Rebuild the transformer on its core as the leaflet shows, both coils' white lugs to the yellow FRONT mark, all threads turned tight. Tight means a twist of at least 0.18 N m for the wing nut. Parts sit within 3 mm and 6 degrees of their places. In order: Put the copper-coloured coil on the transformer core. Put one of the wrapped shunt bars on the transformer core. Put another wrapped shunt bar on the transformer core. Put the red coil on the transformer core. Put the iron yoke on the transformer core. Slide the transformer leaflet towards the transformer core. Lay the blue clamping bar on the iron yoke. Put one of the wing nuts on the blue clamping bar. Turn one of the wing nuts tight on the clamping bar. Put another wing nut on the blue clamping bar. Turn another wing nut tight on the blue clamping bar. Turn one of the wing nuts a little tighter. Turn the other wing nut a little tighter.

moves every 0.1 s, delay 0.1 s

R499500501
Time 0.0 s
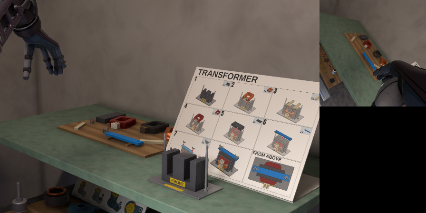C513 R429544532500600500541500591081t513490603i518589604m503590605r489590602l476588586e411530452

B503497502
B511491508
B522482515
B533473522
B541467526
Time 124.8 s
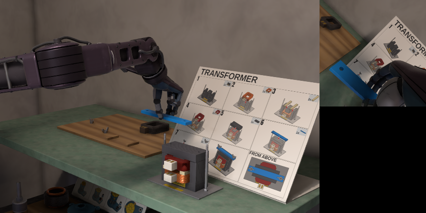C513 R508575552500600500569500572018t512522604i519553605m504553605r492536547l482535543e453533480

R522501456
R517506465
R511510477
R505513489
R501511497
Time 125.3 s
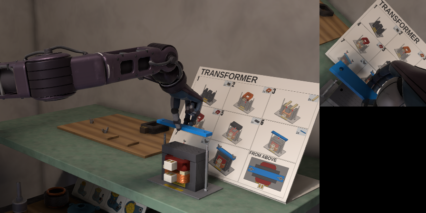C513 R518577533500600500569500572018t512522604i519553605m504553605r492536547l482535543e450537474

R499506501m500485493
hold
hold
hold
R499501502499500499500
R500503503498499499500
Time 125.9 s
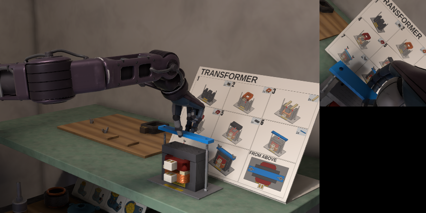C513 R518580532501600500569500572018t512522604i519553605m505553605r492536547l482535543e450538474

R499503503
hold
hold
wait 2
R500500500
R500501500500500499500
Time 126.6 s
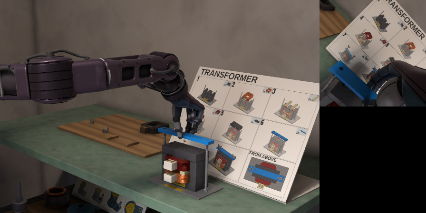C513 R518581532501600498569500573018t512522604i519553605m505553605r492536547l482535543e451538475

R499503500
R498505501
R499506501
R499505501
R499505500
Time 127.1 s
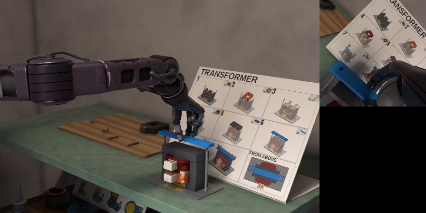C513 R519583532502600498569500573018t512522604i519553605m505553605r492536547l482535543e451539474

R499505500
R499506501
R499506501
R498505501
R498505500
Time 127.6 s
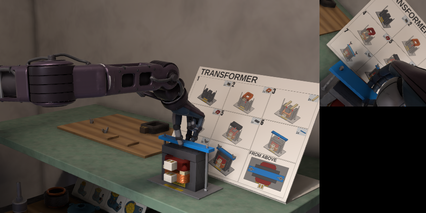C513 R519586532502600498569500573018t512522604i519553605m505553605r492536547l482535543e451540474

R499504501
R499503501
R499499501
hold
hold
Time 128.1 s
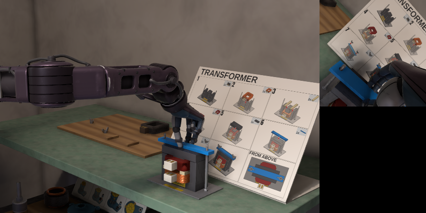C513 R518588532502600498569500573018t511522604i519553605m505553605r492536547l482535543e451541474

hold
hold
Rt503528489i499488496m500484492
Rt502518495i499493498m500490496
Rt500503500i500499500m499498500
Rt499498500i500502500m499502500
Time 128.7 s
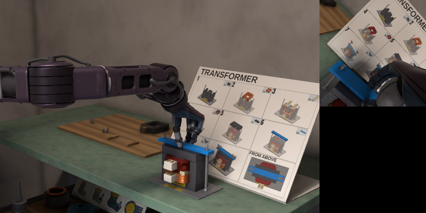C513 R519588532502600498569500573019t512522604i519553605m506553605r492536547l482535543e451541474

Rt499497500i500504500m499504500
R499500500t500493499i500508500m500509499r500500501l500499501
Rt501493499i500508500m500509499r500498503
Rt501496500m501506500r500499505l500498504
Rt501499500i501503500r500499503
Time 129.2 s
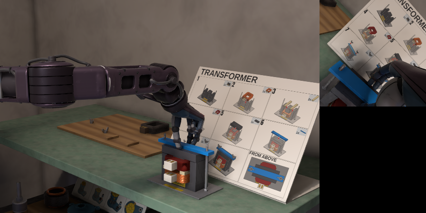C513 R519588532502600498569500573036t512514604i519562605m505563605r492534549l482534544e451541474

Rt500501500r500500502
Rt500501500r500500502l501500501
Rl501500501
Rr500500502l500500501
Rl500500501
R499498501t500503500i500497500m500497500r500500502l500500503
R499491501t500506500i499498500l500500502
R499481501t500502500i500498500m500498500
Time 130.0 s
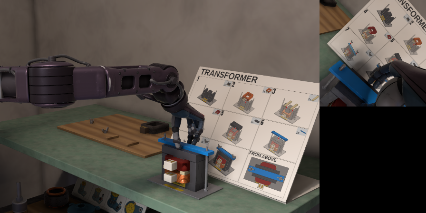C513 R519588532502600498569500573036t512515604i520563605m505563605r492534554l482533549e451541474

R497472509500498498500t501506499i500497500m500497499
R494467520501495494500t500500501i500499500m500499500
R491474534502491490500t500506499i500498499m500497499
R489486544502488488500t500498500i500500501m500500501
R488496549502486487500t500498500
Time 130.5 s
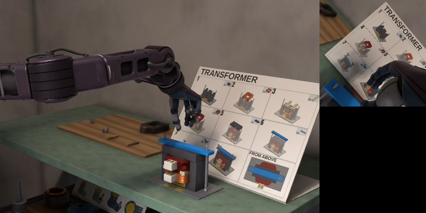C513 R517576539509600500564494577027t513521604i520560605m505560605r492534555l482533550e451538475

R487501551503485486500i500501501e508497513
R485504550504485486500
R483505550504485486500
R482508551504485487500
R481510552503484489500
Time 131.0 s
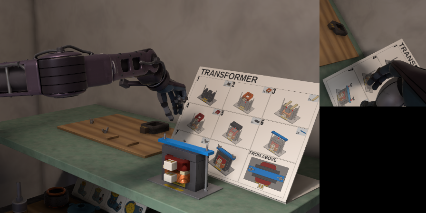C513 R511576563530595509541478589029t513519604i520560606m505560606r492534555l482533550e455537482

R479514551502484492500
R478517551501483494500e513505529
R476520550500483496500e513505533
R475521549499483497500e512504536
R473521548499483498500e510503536
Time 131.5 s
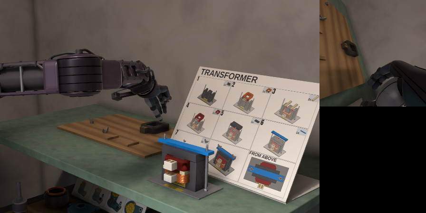C513 R502583588538590522512472595029t513519604i520560606m505560606r492534555l482533550e461539495

R471519548499483499500
R469516547498483500500
R467513546496482501500
R468509544494483502500
R468504541492483505500
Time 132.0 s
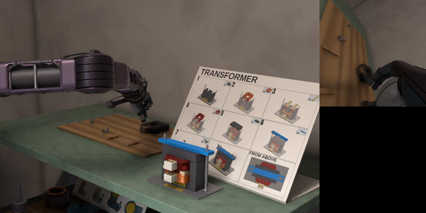C513 R488592612532590529483476596029t513519604i520560606m505560606r492534555l482533550e465542515

R468502537490484507500
R468500534489485508500
R468499532488486507500
R468498531488486507500e488500550
R467499530488486507500
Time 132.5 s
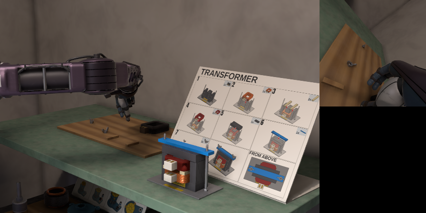C513 R472594629515597519460488591029t513519604i520560606m505560606r492534555l482533550e463546537

R466500529488486507500
R469502525489488507500
R475504521491490505500
R484507513495494503500
R491511506497497501500
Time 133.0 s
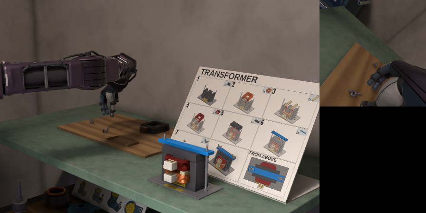C513 R457594642501600502442499581029t513519604i520560606m505560606r492534555l482533550e454548560

R496510502499499501500
hold
hold
hold
R499507499500500499500
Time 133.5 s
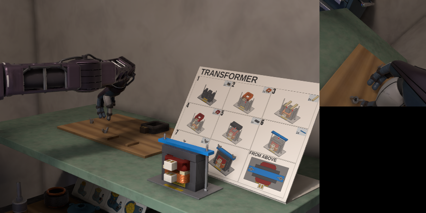C513 R455598643499600500439500580029t513519604i520560606m505560606r492534555l482533550e451550564

R499514499
R499521499
R500522499
R499520500
R499515500
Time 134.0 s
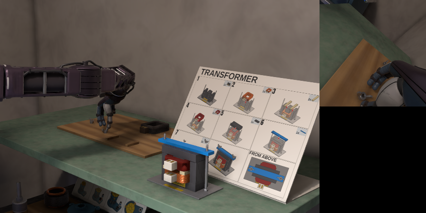C513 R455606643500600500440500580029t513519604i520560606m505560606r492534555l482533550e451554564

R499510500
R499506500
R499503500
hold
hold
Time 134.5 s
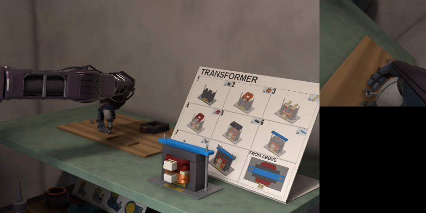C513 R455610643500600500440500580029t513519604i520561606m505560606r492534555l482533550e450557564

Ri500500499
Rt500505500i500493499m500494499
Ri500494500m500494500
hold
Rt500504500i500496500m500495500
Rt500504500i500494500m500495500
Rm500495500
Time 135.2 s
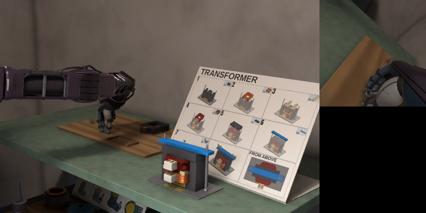C513 R455610643500600500440500580016t513524604i520553605m505552605r492534555l482533550e450557564

Rt500504500i500494500m500495500
Rt500504500i500494500m500495500
Rt500499500i500494500m500499500
Rt500503499i499498499m500498499
Rt500508498i499497498m500496498r500500499
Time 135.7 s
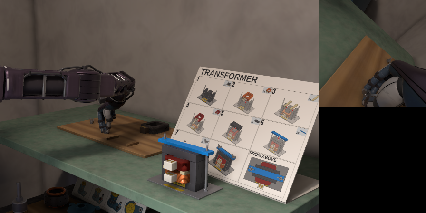C513 R455610643500600500440500580009t513526605i521547606m506548606r492534555l482533550e450557564

Rt501514496i499496497m499495497r500500497l501500498
R499500500t501512496
R499498500i499495499m499495498
R498496501t501509497r500500498l501500498e500494499
R499491500t500508498m500495498r500500498
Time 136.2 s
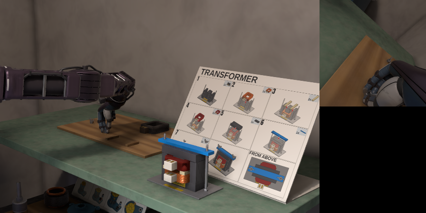C513 R455610643500600500439500580007t513529604i521547606m505548605r492534552l483533548e450557564

R499487500r500500498l500500498
R499481500r499500498l500500498
R499476499
R504470491500504500500i499496498r500501498l500501499
R511468480500509500500
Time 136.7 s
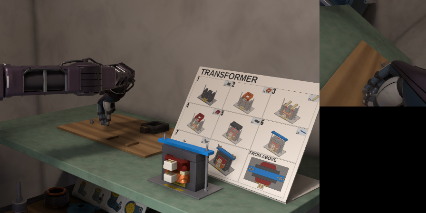C513 R455602643500600500440500580007t513528604i520547606m505547605r492534549l482533545e451553564

R519475468500514500500
R524487460501518500500t501510497i499495498r500501499l500501499e523480447
R526495455500520500500t501512496m500494497
R526498454500520500500t501513496i498494498r499501499
R526498455500520500500l500501499
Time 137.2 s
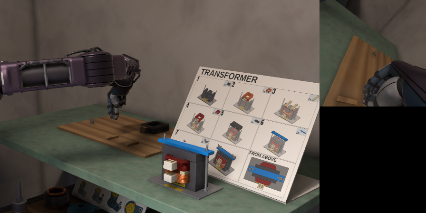C513 R466593625501600500463500593006t513528604i521546605m505547605r492535548l482535544e461543543

R525498456500520500500
R526495456500520501500e503487454
R526493456500520501500e500485457
R526489456500521500500
R525485456499520500500
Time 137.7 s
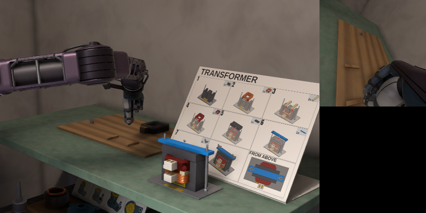C513 R479591604500600501497499600006t513528604i520547606m505547605r491536547l482535543e465537520

R525481456499520500500
R526479456499520500500
R526479456500520500500e489487464
R526479455500520500500
R525481456500520500500
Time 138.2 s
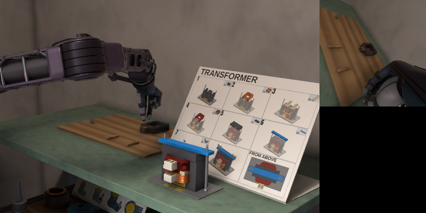C513 R493582582500600501531499595006t513528604i520547606m505547605r491536547l482535543e461531500

R526483456499521500500
R526487457499520500500
R526489456499520499500
R525492456500520499500e489499479
R525494456500520500500
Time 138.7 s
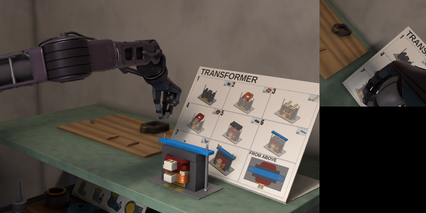C513 R506576560500600500561499579006t513528604i520547606m505547605r491536547l482535543e456530487

R526496456500521500500
R526498456499521500500
R526499456499521500500
R526499456499520500500e495503491
R526500456500520499500e496501493
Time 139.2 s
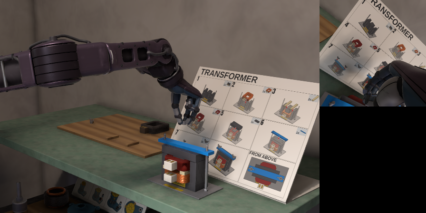C513 R519575538500600501585500553006t513528604i520547606m505547605r491536547l482535543e452531479

R525500458500519499500
R522502463499517499500
R516505471499513500500
R509510484499508500500
R504512493500504500500
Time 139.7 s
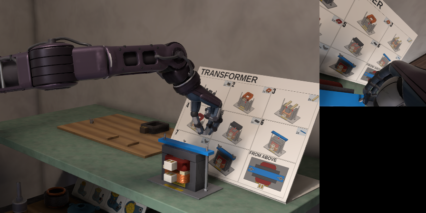C513 R530576520500600501596500528006t513528604i520547606m505547605r491536547l482535543e451532477

R501509499
hold
R498500501499500499500
hold
hold
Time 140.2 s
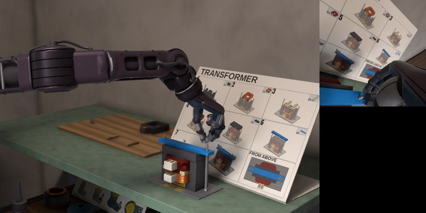C513 R531579519500600500597500526006t513528604i520547606m505547605r491536547l482535543e451534477

hold
R499500501
R499503501
R499505501500500501500
R499506501
R500505501
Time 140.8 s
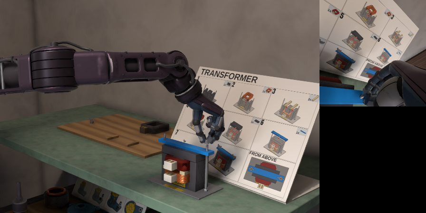C513 R531581519500600500597500526006t513528604i520547606m505547605r491536547l482535543e452534477

R499505501
R499505501
R498506501
R499506500
R499504500
